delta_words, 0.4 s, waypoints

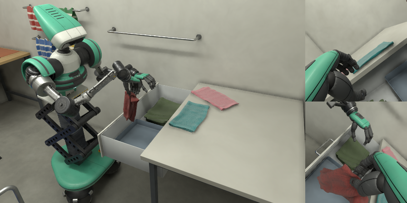R -147 608 1149, -1 100 0, 41 0 91, 0, tips 18 44 123, 19 61 126, 5 57 124, -12 53 122, -27 54 109. L -50 693 1371, 47 80 -37, -63 60 49, 47, tips 15 -16 124, 21 -78 126, 4 -78 125, -12 -79 122, -27 -81 109. Base. Camera 976, -2 50 87, 100 4 0

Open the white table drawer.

R right 13 down 14 away 28 ccw 5 close 1t504536477i501473488m500490495r500499499 L right 39 up 15 away 9 tipaway 8 cw 11 tipleft 5 open 2t500501500i500498500m500500500r500498500l500500500 B500500500
